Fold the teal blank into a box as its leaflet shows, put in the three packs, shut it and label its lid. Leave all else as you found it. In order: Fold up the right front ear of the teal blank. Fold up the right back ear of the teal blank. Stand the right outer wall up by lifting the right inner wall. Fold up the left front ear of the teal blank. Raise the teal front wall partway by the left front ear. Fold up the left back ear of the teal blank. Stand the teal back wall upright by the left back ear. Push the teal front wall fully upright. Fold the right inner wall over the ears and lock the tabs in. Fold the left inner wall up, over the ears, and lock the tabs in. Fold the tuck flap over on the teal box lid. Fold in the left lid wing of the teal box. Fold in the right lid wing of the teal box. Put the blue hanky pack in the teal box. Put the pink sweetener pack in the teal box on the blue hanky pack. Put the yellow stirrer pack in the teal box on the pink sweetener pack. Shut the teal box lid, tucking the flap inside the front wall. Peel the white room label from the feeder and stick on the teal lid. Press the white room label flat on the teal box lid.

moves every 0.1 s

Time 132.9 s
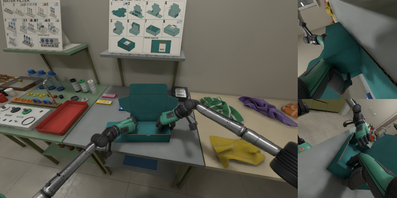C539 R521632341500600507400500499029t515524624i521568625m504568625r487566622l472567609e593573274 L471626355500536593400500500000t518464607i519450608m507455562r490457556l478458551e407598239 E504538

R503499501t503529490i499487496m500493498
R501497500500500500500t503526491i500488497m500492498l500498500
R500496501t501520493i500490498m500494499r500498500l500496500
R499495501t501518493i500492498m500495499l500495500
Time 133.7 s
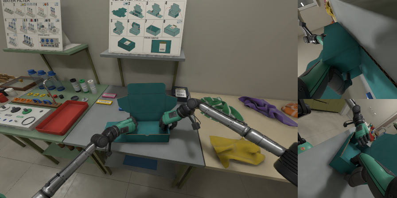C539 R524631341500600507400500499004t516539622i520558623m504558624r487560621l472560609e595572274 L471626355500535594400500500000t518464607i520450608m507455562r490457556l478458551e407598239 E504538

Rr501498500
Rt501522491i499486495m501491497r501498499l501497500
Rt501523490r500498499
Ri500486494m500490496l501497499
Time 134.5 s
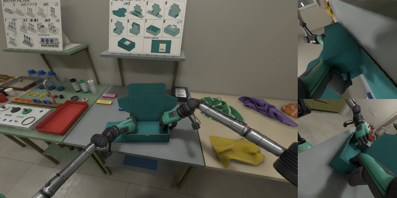C539 R524631341500600507400500499004t516538623i522557624m504557625r487558620l472557609e595572274 L471626355500535594400500500000t518464607i520450608m507455562r490457556l478458551e407598239 E504538

R500509501
R500509501
R500509501t500524489i498487495m501490495l500499500
R500511501
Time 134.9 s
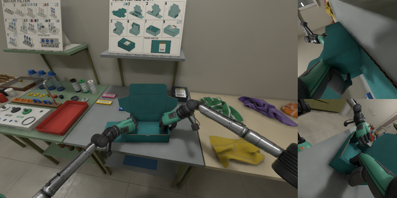C539 R524633342499600508400500499003t516538623i521556624m504556624r488558620l472557609e594573274 L471626356500535594400500500000t518464607i520450608m507455562r490457556l478458551e407598239 E504538

hold
Rt502525488i499488495m500493497l501498499
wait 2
R501505501t501516494i500493497m501496498l500499500
R501501501t500503500i500499500m500499500l500500501
R500500501t500499500i500501500m500501500r500501500l500501500
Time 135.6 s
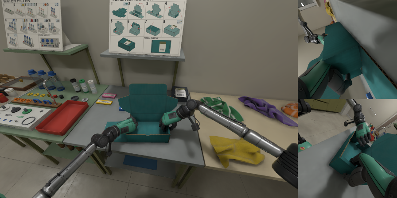C539 R524632341500600507400500499005t516537623i520557624m504557624r488558620l472557609e594573274 L471626355500535594400500500000t518464607i520450608m507455562r490457556l478458551e407598239 E504538

R500496501t500499500i500501500m500501500r500502500l500502500
R500481501t500499500i500502500m500502500r500503500
R500464500t500498500i500502500m500502500r500503500l500503500
R500456500t500492500i500508500m500508500r500508501l501507500e510483504
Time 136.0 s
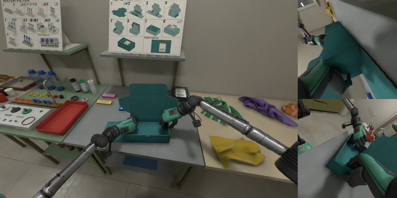C539 R523625341500600507400500499012t516534624i520561625m503561625r487561620l472559609e596571274 L471626355500535594400500500000t518464607i520450608m507455562r490457556l478458551e407598238 E504538

R498458499t499485500i500515500m501510499r500511501l499516500e508483505
R485470499500500500500t499479500i500521500m501516500r500517501l499515501
R472483499501500500500t499483501i500517501m500516501r500512501l499517500
R461495498502500500500i500508501m500512501r500512500l501512499
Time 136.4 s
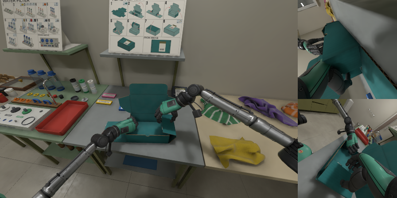C539 R518611341500600508400500500051t515513624i521582625m504577625r487577622l472577610e595566277 L471626355500535594400500500000t518464607i520450608m507455562r490457556l478458551e407598239 E504538

R460501498502500500500t500497500l501508499
R474503499l501504500
R491501500501500500500m500501500l500502500
hold
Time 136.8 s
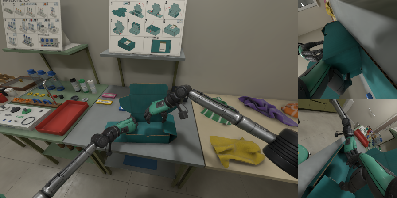C539 R507611340500599511400500500058t515511624i521583626m504583625r487584621l473586609e590567281 L471626355500535594400500500000t518464607i520450608m507455562r490457556l478458551e407598238 E504538

hold
R500501501
hold
R501500501t500503501m500498500r500498500l500498500
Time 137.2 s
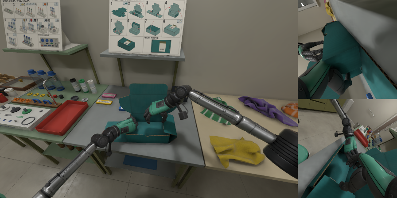C539 R507611340500599511400500500058t515510624i521583626m504583625r487584621l473586609e590567281 L471626355500535594400500500000t518464607i520450608m507455562r490457556l478458551e407598239 E504538

R511498504501501504500t500509501i500494500m500492500r500492500l500492500
R522495508502501507500t500511500i500490500m500489500r500488500l500489500 Lt501482488i503514490
R529494510503501509500t500505500i500489500m500495500r500495500l500496500
R530495510503502510500t500504500i501494500m500495500r500495500l500496500
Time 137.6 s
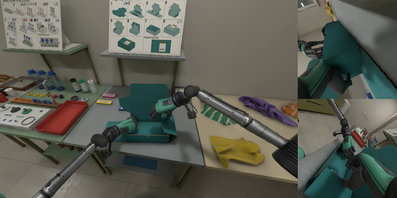C539 R512610342493599513400493500041t515519625i520576626m504574625r487575621l473577609e595568276 L471626355500535594400500500000t518464607i520450608m507455562r490457556l478458551e407598239 E504538

R535497510504502512500t500502499i500498499m500498499
R541500509505502515500t500508498i500496499m500496499e521505474
R541505506506502518500t500501500i500499500m500499500e519508471
R537509503506502519500
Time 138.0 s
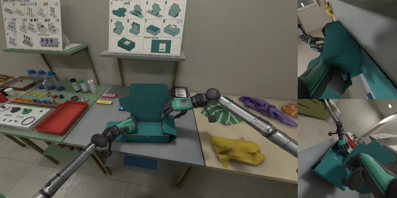C539 R529609347471593521405470502031t515525624i521570625m504571625r487572621l473574609e604571265 L471626355500535594400500500000t518464607i519450608m507455562r490457556l478458551e407598239 E504538

R530513501505502519500
R524517500504502518500
R514521500503501518500
R503522501501500519500
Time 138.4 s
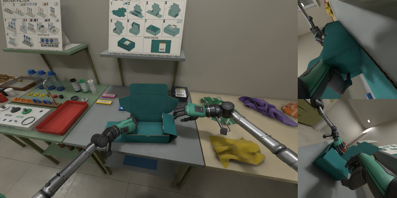C539 R539615347450582527415448502034t515522625i521571626m504571625r487572621l473574609e603578257 L471626355500535594400500500000t518464607i519450608m507455562r490457556l478458551e407598239 E504538

R489519501500500518500
R477513501500500515500
R473504501501500509500
R475497501e493504503
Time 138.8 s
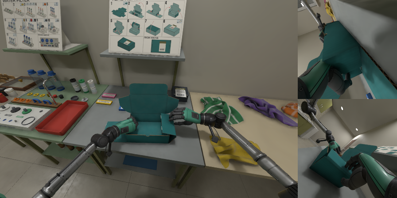C539 R531621347431567528431428502034t515522625i521571626m504571625r487572621l473574609e594587258 L471626355500535594400500500000t518464607i519450608m507455562r490457556l478458551e407598239 E504538

R479496501500500497500
R482497501499500494500
R486500501499500490500
R490502501500500485500
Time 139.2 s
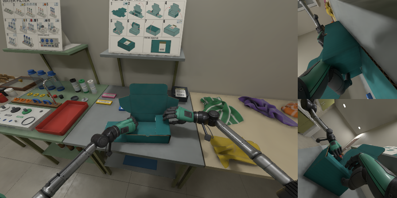C539 R524620347435571528427432502034t515522625i521571626m504571625r487572621l473574609e594585259 L471626355500535594400500500000t518464607i519450608m507455562r490457556l478458551e407598239 E504538

R493503500500500483500
R494504500499500482500t500501500
R494504500499500481500
R495505501499500481500
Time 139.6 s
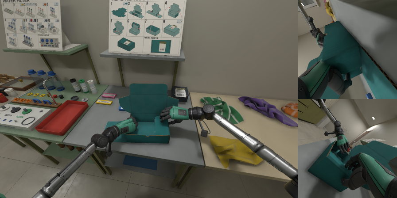C539 R522622347458587527410456502035t515522625i521571626m504571625r487572621l473574609e598579263 L471626355500535594400500500000t518464607i519450608m507455562r490457556l478458551e407598239 E504538

R495506501499500481500t500501499e504483514
R495508500499500481500e502484515
R495509500500500482500t500502499e498486515
R495510501500500482500i500500499e494490515
